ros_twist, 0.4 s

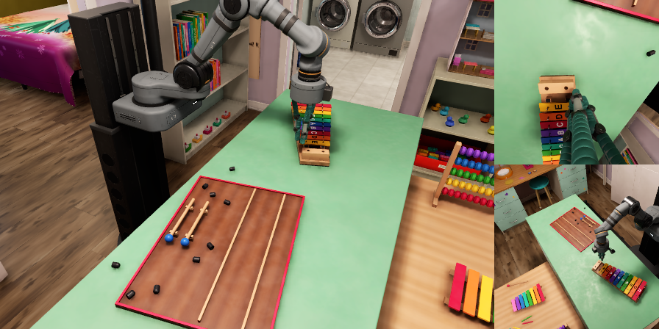R 598 58 84, 0 0 -100, -44 -90 0, 12. Base. Camera 877 -885 665, -36 73 -58, 89 46 2

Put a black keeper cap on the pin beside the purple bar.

twist: {linear: {x: 0.033, y: 0.233, z: 0.013}, angular: {x: 0.00, y: 0.00, z: 0.41}}
gripper: {position: 0.007}
cmd_vel: {linear: {x: 0.000, y: 0.000}, angular: {z: 0.000}}
